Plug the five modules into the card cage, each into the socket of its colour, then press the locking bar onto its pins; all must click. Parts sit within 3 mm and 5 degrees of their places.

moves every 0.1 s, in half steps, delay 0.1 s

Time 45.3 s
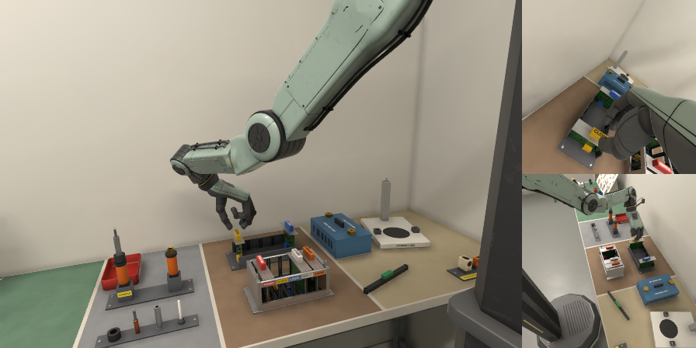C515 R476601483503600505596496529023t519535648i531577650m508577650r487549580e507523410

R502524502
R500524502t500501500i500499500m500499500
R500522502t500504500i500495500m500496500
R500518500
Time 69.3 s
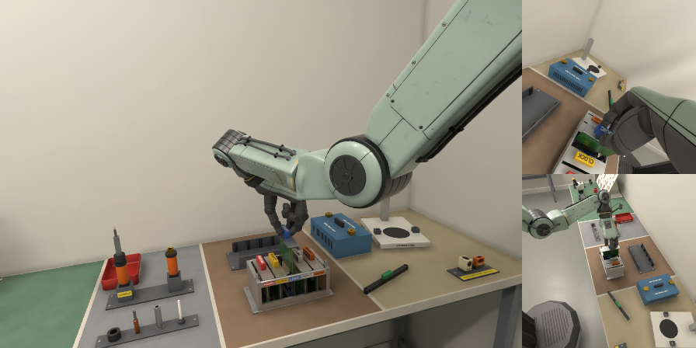C515 R513588443502600505598497522008t519540649i531567651m507568650r487552567e538530364

R502484490508500502500
R502492494504500502500
hold
R500500502
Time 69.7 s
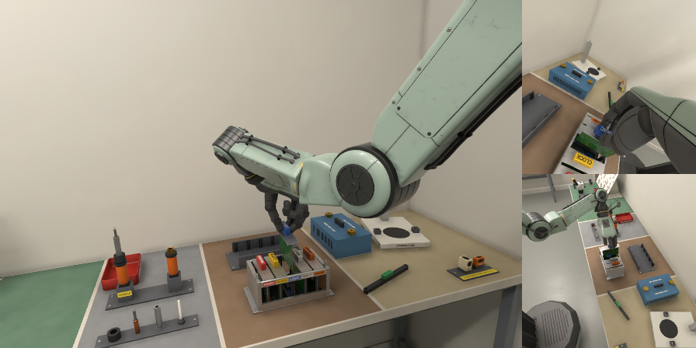C515 R513585441501600510598497522008t519540649i531567651m507568650r487552567e540533361

hold
hold
hold
hold
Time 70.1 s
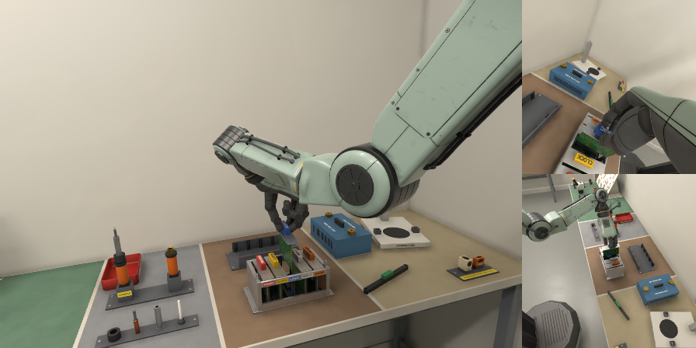C515 R513585442501600509598497522008t519540649i531567651m507568650r487552567e540533361

hold
R500502500500498500500
R502504500500496500500
R502504498500494502500
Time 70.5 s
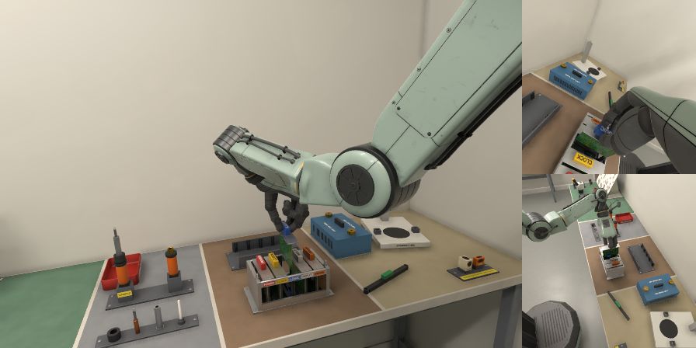C515 R513586442500600509597497523008t519540649i531567651m507568650r487552567e541533360

R502504498
R500506500500498500500
R500510500
R500508498
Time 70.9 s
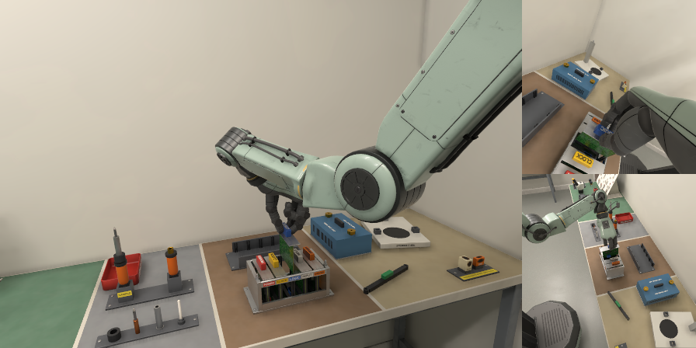C515 R513587441500600509597498525008t519540649i531567651m507568650r487552567e541534359

R500504496
R500508498498500500500
R500512502494500500500
R500514506492500498500
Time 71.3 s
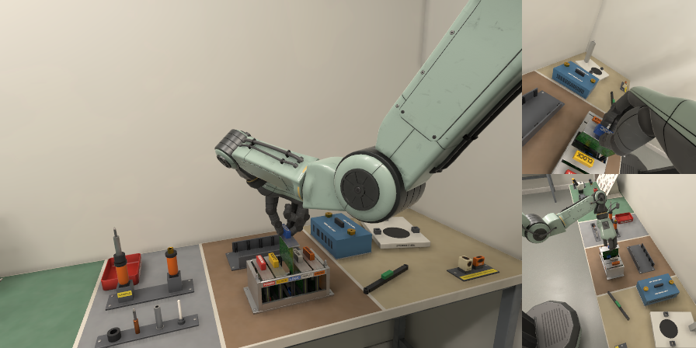C515 R513588441500600509597498525008t520540649i531567651m507568650r487552567e541534359

R498514506492500498500
R498512502
hold
hold
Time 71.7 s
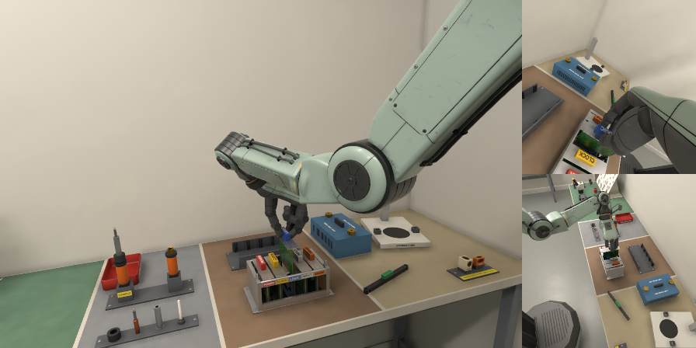C515 R513590443500600504597498525008t520540649i531567651m507568650r487552567e540532362

hold
hold
R500516500
R500532500
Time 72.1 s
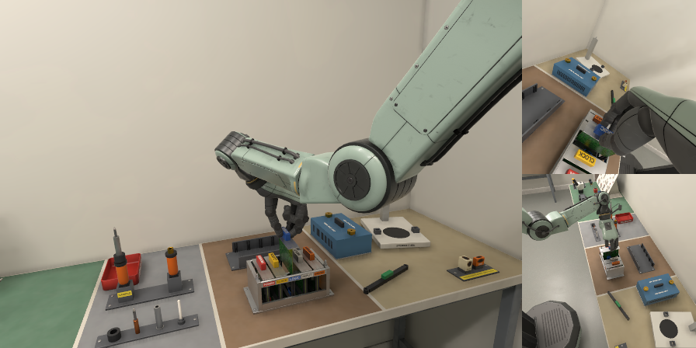C515 R513590443500600505597499525008t520540649i531567651m507568650r487552567e540531362

R500546500
R500554500
R500550500
R500538500
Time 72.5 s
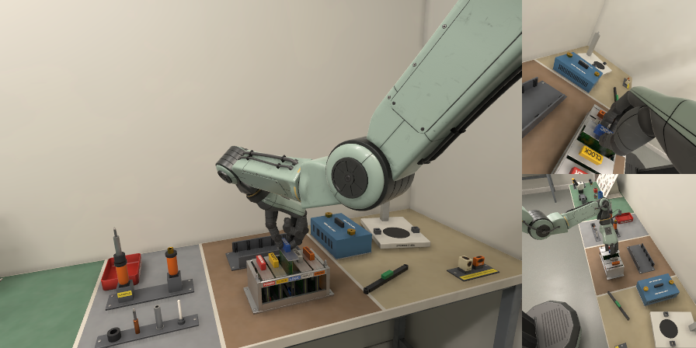C515 R513600443501600504597498525008t520540649i531567651m507568650r487552567e539531363

R502524498
hold
hold
hold
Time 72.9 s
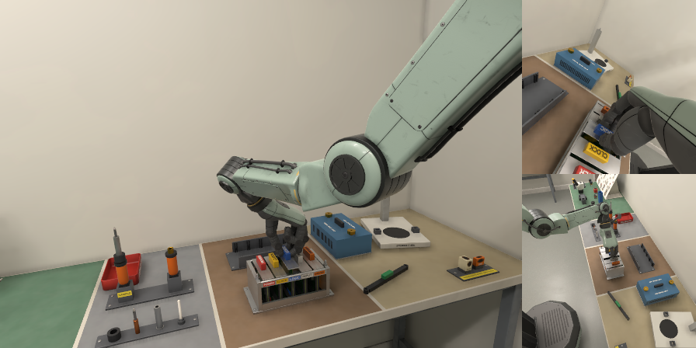C515 R513604443500600505597499525009t520540649i531567651m507568650r487552567e538530364

Rt503514496i498491497m500494498
R500502500t499500500i500499500m500499500
R500500500t500499500i500501500m500501500
hold
Rt500500499i500501500m500501500
R500498498i500501500m500501500
R500486498t500496500i500505500m500505500r500500501
R500472500t500495500i499510499m500507500r500498505
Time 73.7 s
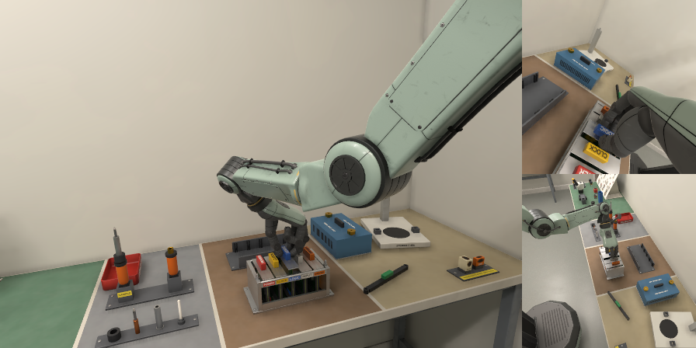C515 R513604443500600504597499525013t519537649i532569651m507570650r487552567e539530364

R496466500498500508500t500496500i499507499r500498506
R492472496496498518500t500500499m501503500r500499506
R486488492496498518500t500502500r500499506
R480506492496500514500i500499500r500499506
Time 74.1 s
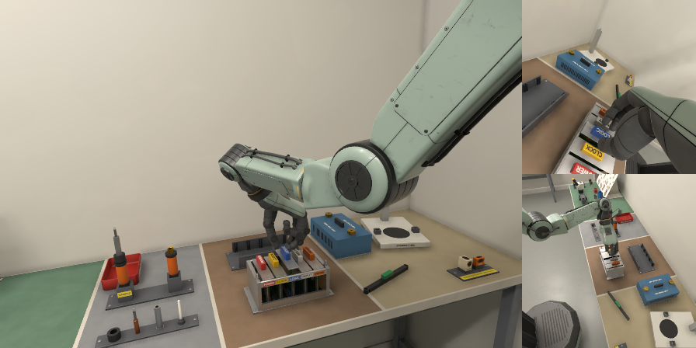C515 R512598442494600503596505526024t519533649i530577650m508576650r487550573e541532362

R484520496498500508500t500502500r500498505
R494528500
R498532498
R498538498
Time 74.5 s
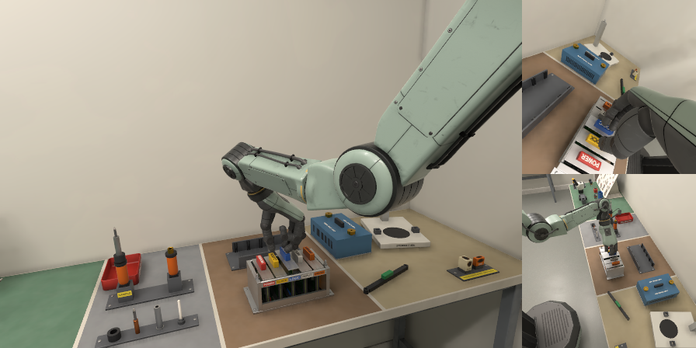C515 R508600441487599502596512526021t519536649i530576650m508576649r487548579e542533362

R498538498
R498540496
R496536496i501503501m500503502
Ri501504502m500504503
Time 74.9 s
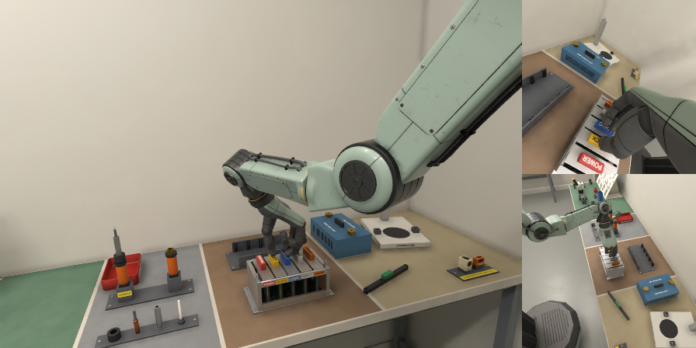C515 R509603441488599503596511526018t519536649i530573649m508573648r487548579e541532362

Ri501505502m500505503
Ri501506503m500506504
R494530496i502507503m501507504
R494506496
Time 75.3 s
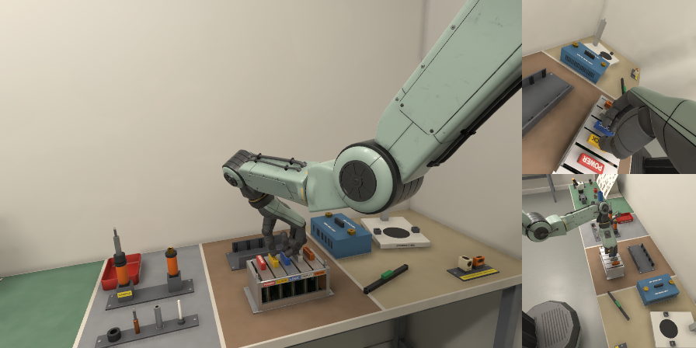C515 R509604441488599503596510526018t519536648i530573648m508573648r487548580e541532362

R498480498t500499500i502508502m501508504
R524470504498498502500i501506501
R552470506498494500500i499499499m500500499
R578480507496480498500i499496499m499497498
